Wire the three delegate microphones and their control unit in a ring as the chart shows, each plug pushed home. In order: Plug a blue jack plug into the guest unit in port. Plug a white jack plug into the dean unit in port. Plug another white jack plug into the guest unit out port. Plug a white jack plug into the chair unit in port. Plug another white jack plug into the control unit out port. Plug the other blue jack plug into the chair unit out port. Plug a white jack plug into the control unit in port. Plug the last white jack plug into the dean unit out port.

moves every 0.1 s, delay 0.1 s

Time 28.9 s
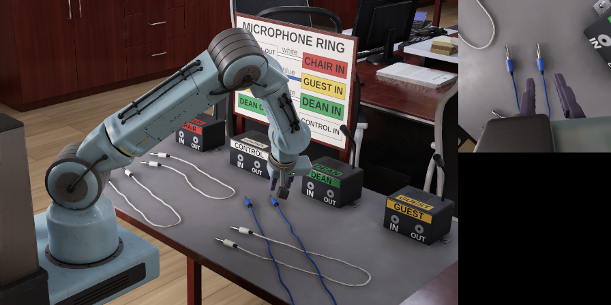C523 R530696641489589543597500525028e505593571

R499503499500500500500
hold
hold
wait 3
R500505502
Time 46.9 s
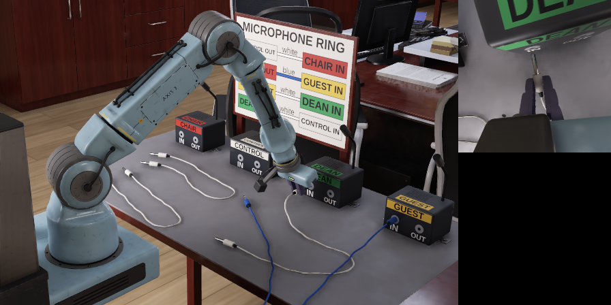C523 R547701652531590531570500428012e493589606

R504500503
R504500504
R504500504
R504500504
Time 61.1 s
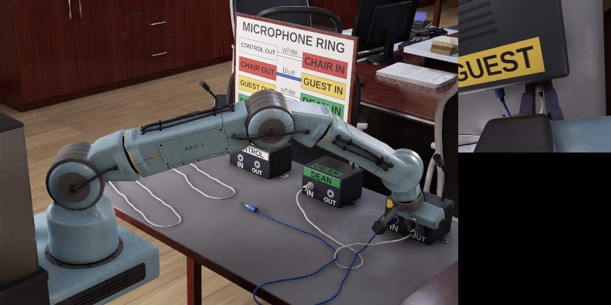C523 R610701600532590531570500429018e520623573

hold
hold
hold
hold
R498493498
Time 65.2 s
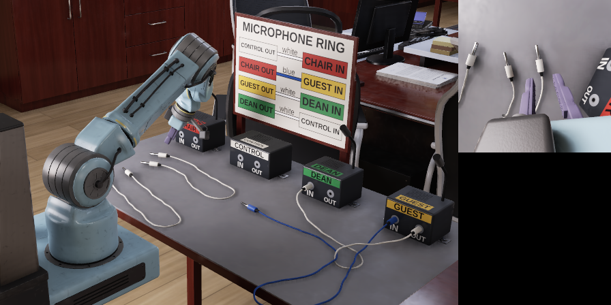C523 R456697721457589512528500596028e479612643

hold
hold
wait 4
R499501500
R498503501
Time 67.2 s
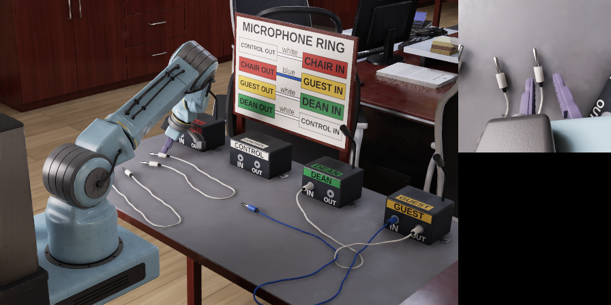C523 R453704722457589513528500596028e478616646

R497505500
R497505501
R498505501
R498505501
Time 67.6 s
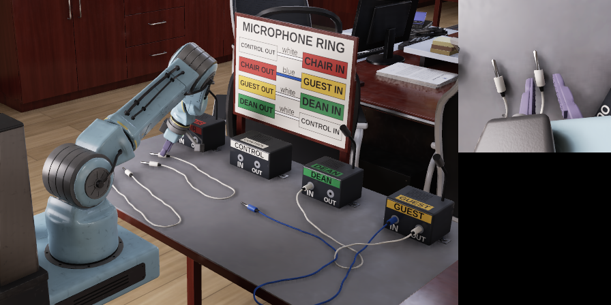C523 R452707722457589513528500596028e478618647

R498505501
R498504500
R499502500
hold
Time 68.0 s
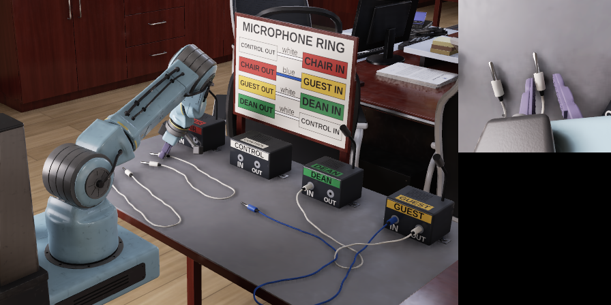C523 R451708722457589513528500596028e478619647

R500500500500501501473
hold
R501500500500500500500
hold
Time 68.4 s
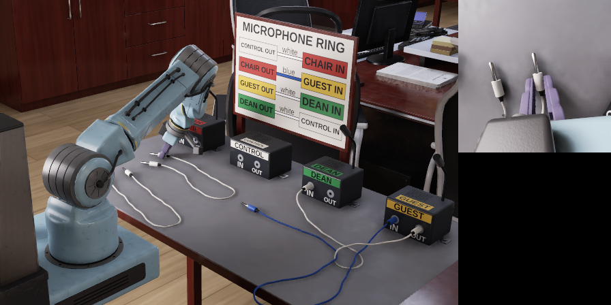C523 R451708722456589513528500596013e478619647

hold
hold
hold
hold
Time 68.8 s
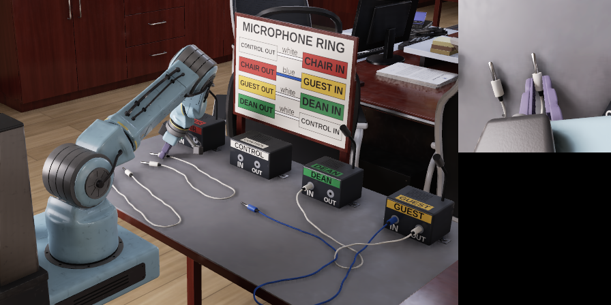C523 R451708723456589513528500596012e478619647

R500493500
R500483500
R499470500500502500500
R499462502500505500500
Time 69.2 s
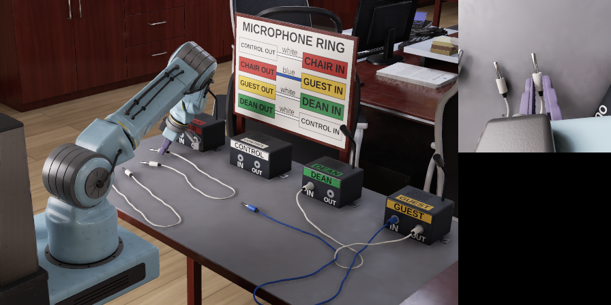C523 R451699723457589514531500595012e477614646

R498466504499513500500
R497476506499521500500
R497488509500526499500
R498497509500528499500
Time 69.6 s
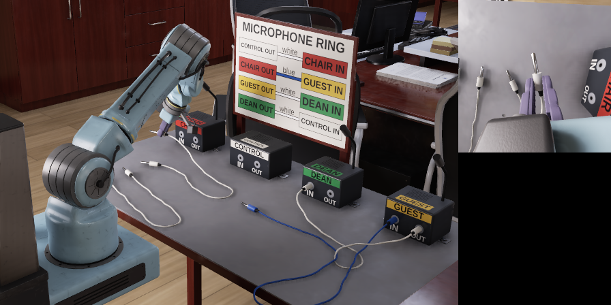C523 R450690725462589525555500583012e472603642

R498502509500528500500
R498502508500529500500
R498501508499529500500
R497501508499529499500
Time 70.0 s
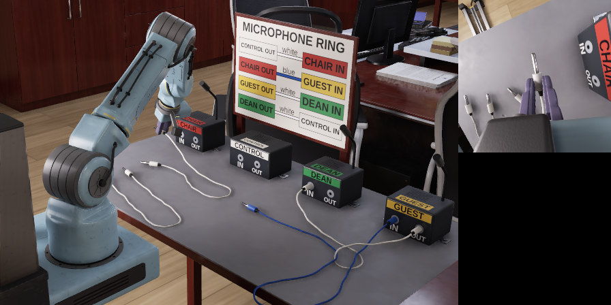C523 R449691729476589538586501552012e463597644

R498502508499529499500
R498501507500529499500
R499502507499529499500
R499502507499528500500
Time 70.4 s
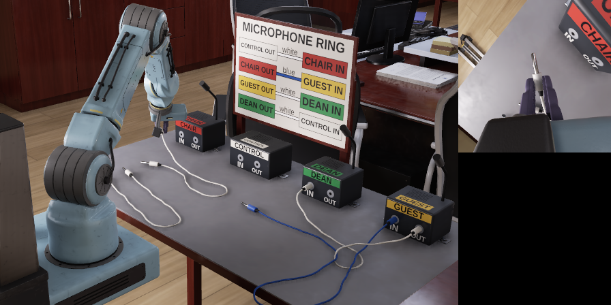C523 R449691732496590544600500510012e444593648

R498502507499528500500
R499502507499529499500
R498502506499529499500
R498503506499529499500
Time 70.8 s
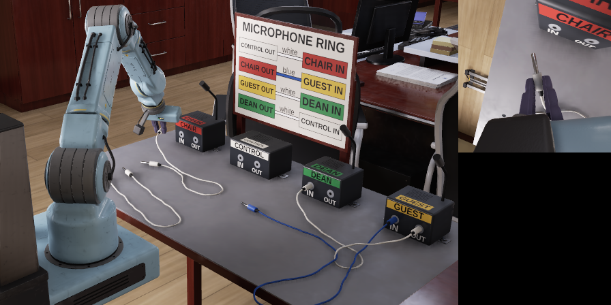C523 R448692735514590542594500467012e423595652

R499503506500529500500
R499505508500528500500
R506514511499521500500
R510522514499513499500
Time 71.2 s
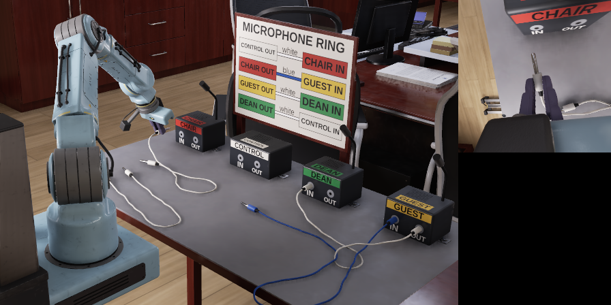C523 R449694739529590533575500434012e408606658

R512521512500507500500
R508515509
R505507505500500500500
R502503501
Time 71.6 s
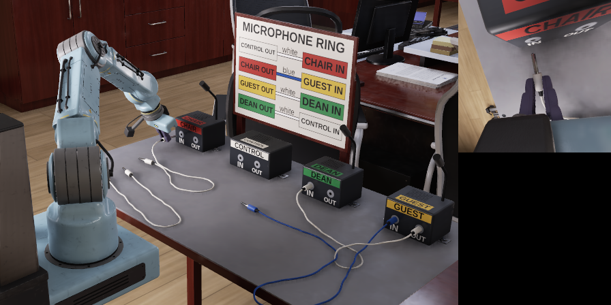C523 R452701743531590531570500429012e409615662

hold
hold
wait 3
R501499501
R503498501
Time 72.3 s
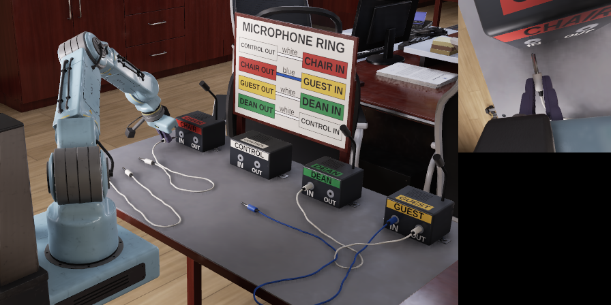C523 R453701743531590531571500429012e409615662

R504498502
R504498502
R504498503
R504498503
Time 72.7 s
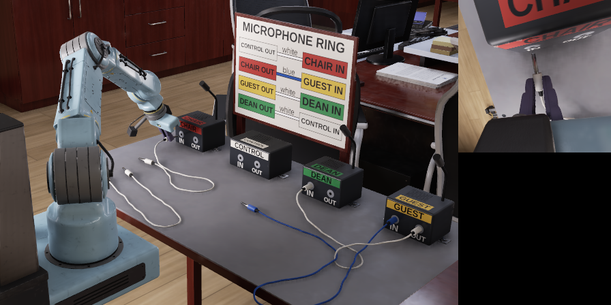C523 R454700744531590531571500429012e411615662

R504500503
R504500504
R504500504
R504500504
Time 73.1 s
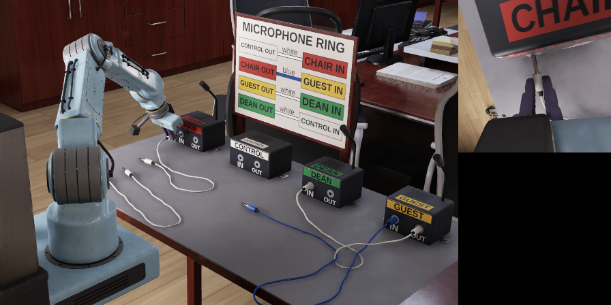C523 R456700746531590531570500429012e413616663

R504500504
R504500504
R503500504
R504500505
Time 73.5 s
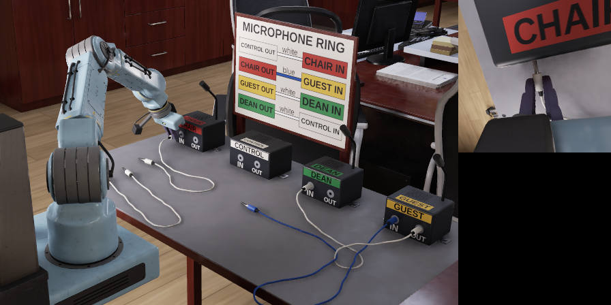C523 R457700747531590530570500429012e414618664

R505500505
R506500506
R506500506
R506500506
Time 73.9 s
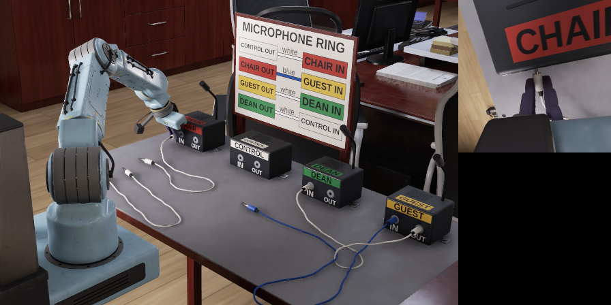C523 R459700748531590530570500429012e415620665

R507500507
R508499508
R508499508
R507499507
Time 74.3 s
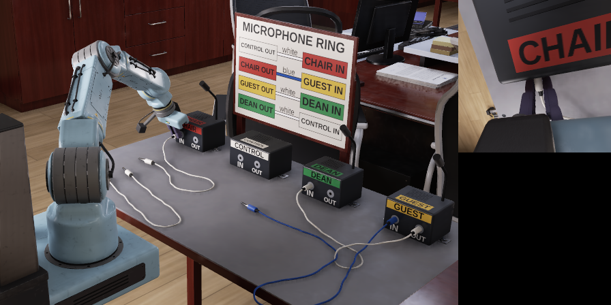C523 R460700750531590530570500429012e417621665

R506499506
hold
hold
R503499503
R502499502
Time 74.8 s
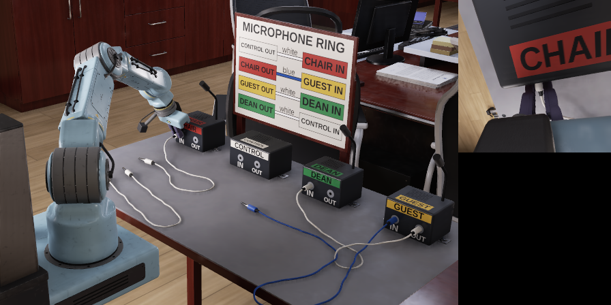C523 R461700750530591530570500429012e418622665

R500499500
R499499499
hold
R499499499
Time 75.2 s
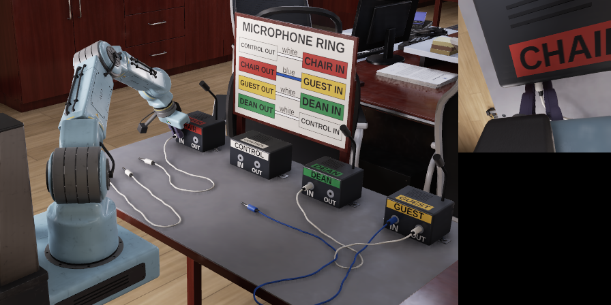C523 R461700750531590531571500429012e417621665

hold
hold
R500500500
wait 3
R500500500500500500515
hold
hold
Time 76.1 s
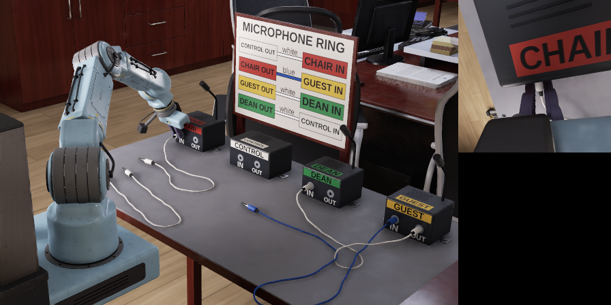C523 R461700750531590531571500429027e417621665

hold
hold
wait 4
R501500499
hold
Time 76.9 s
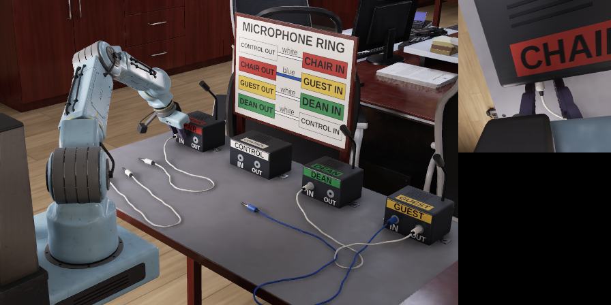C523 R461700750531590531571500429027e417621665

hold
R498494497
R494486494
R489475491
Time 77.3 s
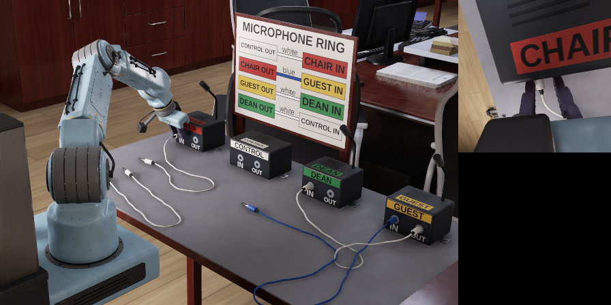C523 R459696748531590531571500429027e416618664

R487470489500497500500
R487473485500489500500
R489481481500481500500
R491491480500476500500
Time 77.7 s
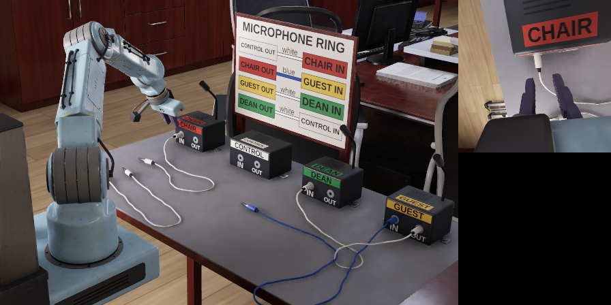C523 R454687742526590536581500441027e415603657

R493498481499474501500
R494501481499473501500
R494501480500473500500
R494501480500473500500
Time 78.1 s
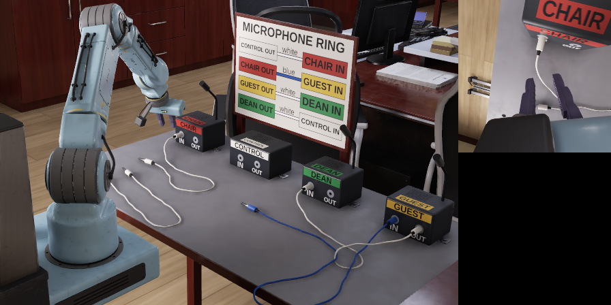C523 R452687734510590542597500477027e429592649

R494501480500473501500
R495501480500474501500
R494501480500473500500
R494501480500473500500
